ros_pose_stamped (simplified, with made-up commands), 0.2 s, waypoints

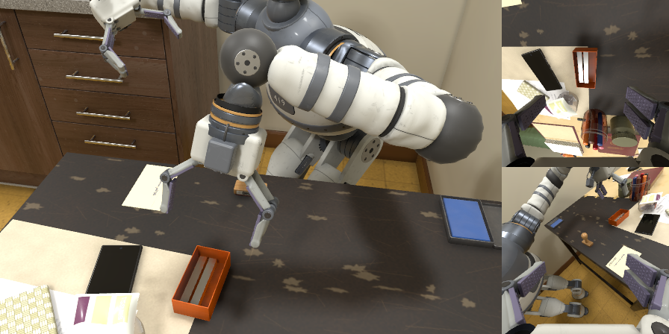R 365 -55 214, -19 82 -54, 95 2 -32, 120. L 473 337 136, 34 10 -93, -62 77 -15, 120. Camera 670 713 576, -45 -64 -63, -82 57 0
right_pose: {position: {x: 0.3646, y: -0.0549, z: 0.2135}, orientation: {x: -0.665, y: -0.572, z: -0.221, w: 0.427}}
right_gripper: {position: 0.1200}
left_pose: {position: {x: 0.4734, y: 0.3375, z: 0.1360}, orientation: {x: -0.339, y: 0.923, z: -0.014, w: 0.181}}
left_gripper: {position: 0.1200}

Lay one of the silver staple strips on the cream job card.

right_pose: {position: {x: 0.3647, y: -0.0548, z: 0.2135}, orientation: {x: -0.664, y: -0.572, z: -0.221, w: 0.428}}
left_pose: {position: {x: 0.4913, y: 0.3421, z: 0.1150}, orientation: {x: -0.343, y: 0.933, z: -0.008, w: 0.113}}
left_gripper: {position: 0.0800}
